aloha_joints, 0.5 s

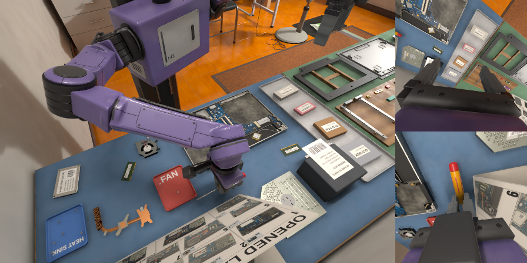R joints 115 46 56 86 -45 -90 -11, 566 -284 840, 0 0 -100, 94 -34 0, 15. L joints 147 -4 16 52 33 -116 54, 572 130 1118, 0 0 -100, 0 100 0, 94. Torso joints 631. Base. Camera 697 -489 1390, -45 43 -78, 73 68 -4
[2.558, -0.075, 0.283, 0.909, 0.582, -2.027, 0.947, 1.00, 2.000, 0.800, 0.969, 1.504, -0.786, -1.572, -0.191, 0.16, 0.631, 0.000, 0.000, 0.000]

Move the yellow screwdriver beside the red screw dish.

[2.559, -0.075, 0.283, 0.914, 0.579, -2.021, 0.943, 1.00, 1.969, 0.914, 0.961, 1.537, -0.856, -1.553, -0.262, 0.00, 0.631, 0.000, 0.000, 0.000]
